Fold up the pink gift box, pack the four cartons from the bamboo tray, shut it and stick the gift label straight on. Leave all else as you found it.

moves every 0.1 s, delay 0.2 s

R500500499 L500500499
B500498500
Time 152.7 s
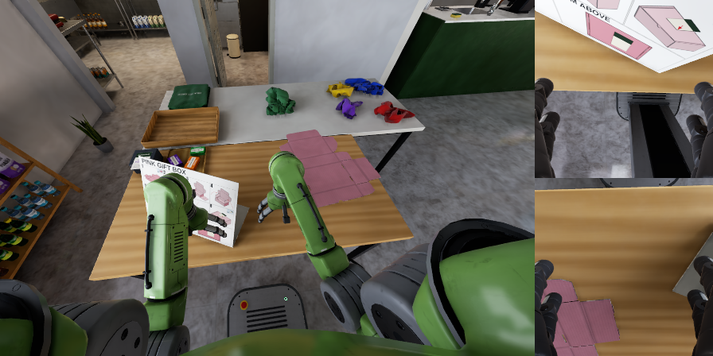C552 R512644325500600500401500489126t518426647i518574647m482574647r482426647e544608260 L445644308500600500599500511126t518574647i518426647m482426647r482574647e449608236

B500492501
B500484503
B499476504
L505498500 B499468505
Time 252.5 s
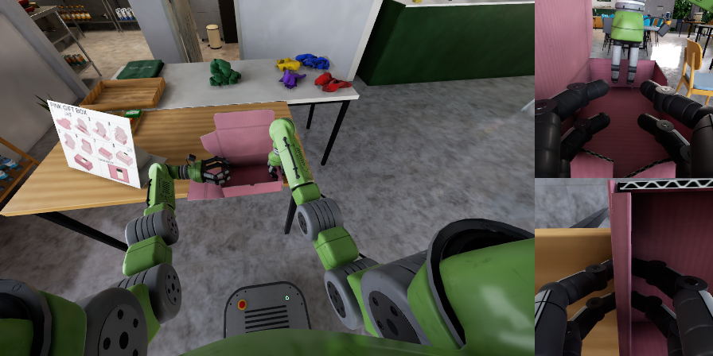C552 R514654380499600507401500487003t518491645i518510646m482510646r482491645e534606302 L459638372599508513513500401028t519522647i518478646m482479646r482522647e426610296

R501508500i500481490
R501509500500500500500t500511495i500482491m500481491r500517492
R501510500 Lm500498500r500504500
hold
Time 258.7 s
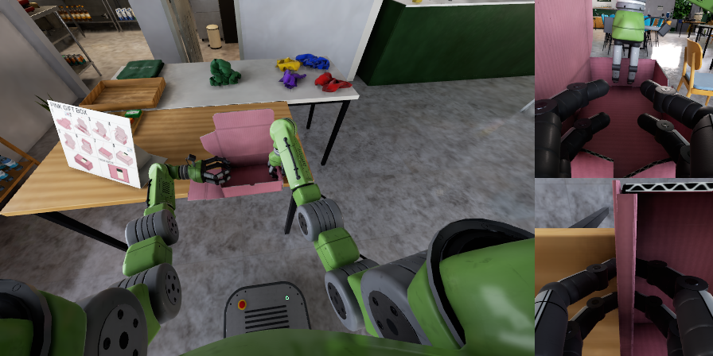C552 R514654380499600507401500486003t519492645i518510646m482510646r482491645e534606302 L459638372599508513513500401028t519522647i518478646m482478647r482522646e426610296

hold
Lm500498500
Rt500519490i500468481m500468481r500529483 Lr500502500
R502501501t500515492i500473485m500473485r500524487
R502502501t500513494i500476488m500476488r500520490
R502503500t500511495i500479490m500479490r500518492 Lm500497500
R502504500t500510496i500481491m500481491r500516493
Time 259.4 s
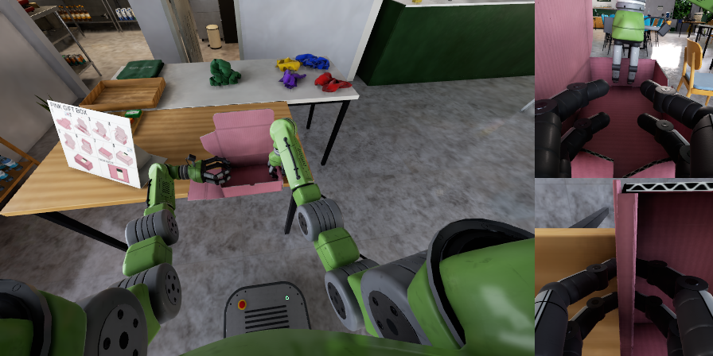C552 R514654380499600507401500486003t519491645i518510646m482510646r482491645e534606302 L459638372599508513513500401028t519522647i518478646m482478647r482522647e426610296

R502505501t500509496i500482491m500482491r500515493
R502506500i500483492m500483492r500514493
R502507500t499508496r500514494 Lm500498500
R502509500i500484493m500484493r500513494
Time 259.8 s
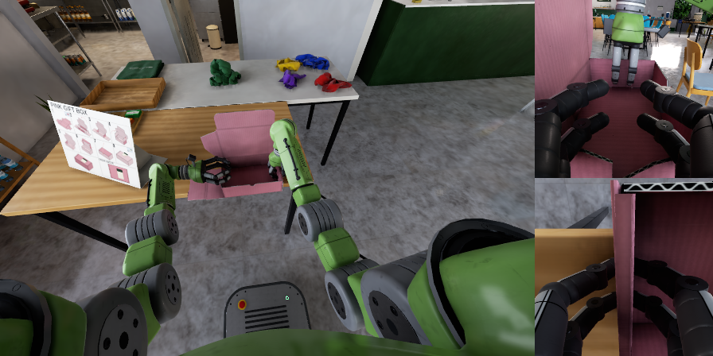C552 R514655380499600507401500486004t519491646i518511646m482510646r482490646e534606302 L459638372599508513513500401028t519522647i518478646m482477647r482522647e426610297

hold
Rt500508497r500513495 Lm500499500
hold
Rt500507497i500485494m500485493r500512495
R501501501500500500500
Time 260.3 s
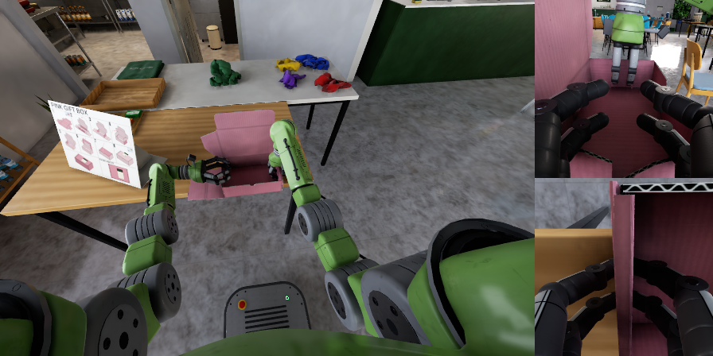C552 R514655380499600508401500486004t519490645i518510646m482510646r482490645e534606303 L459638373599507513513500401028t519522647i518478646m482477647r482521646e426610298

hold
Rt500508497r500513495 Lm500499500r500504501
hold
hold
R500500500 Lr500503500
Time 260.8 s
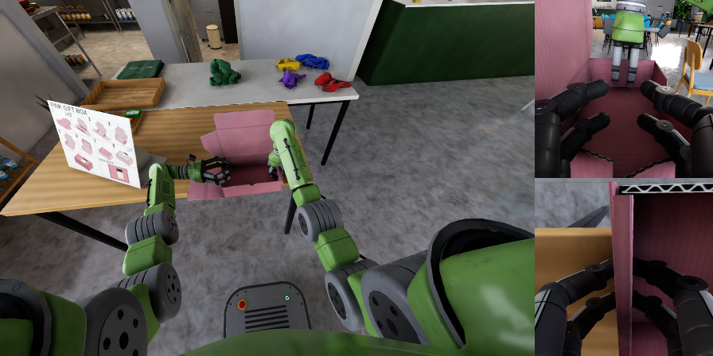C552 R514655380499600508401500486004t519490646i518510646m482510646r482490646e534606302 L459638372599508513513500401028t519522647i518478646m482479646r482523647e426610297

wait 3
Rt500505498i500491496m500490496r500509497 Lm500497501
Rt500501499i500498499m500498499r500502499
Rt500499500i500501500m500501500r500499500
Rt500499500i500501500m500501500r500499500 Lr500502500
Rt500498500i500502500m500502500r500498500
Rt500497500i500502500m500502500r500498500
Rt500492500i500507500m500508500r500493500
